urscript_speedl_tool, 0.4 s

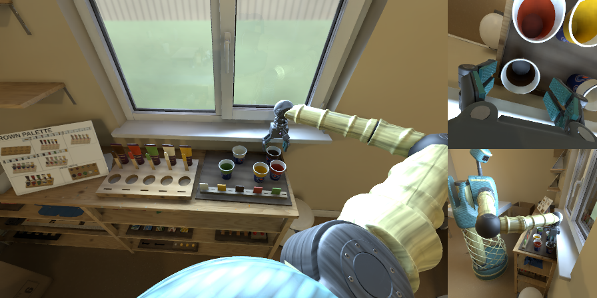R 267 621 690, 0 100 0, -100 0 5, 98. Base. Head -37 42. Camera 743, -1 67 74, 100 1 0

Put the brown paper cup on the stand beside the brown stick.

speedl(in_tool([-0.002, -0.005, 0.027, 0.00, 0.00, 0.00]), a=5)
rq_move(49)
set_base([0.000, 0.000, 0.000])
set_head([0.00, 0.00])
